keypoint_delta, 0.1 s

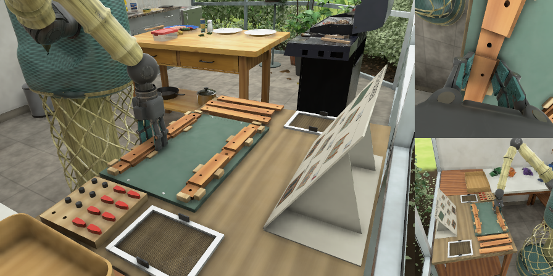R -195 461 847, -1 100 0, 85 1 -52, 48. Base. Camera 493, -3 48 88, 100 5 0

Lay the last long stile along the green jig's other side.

R500501500491501505509501494 B500500500
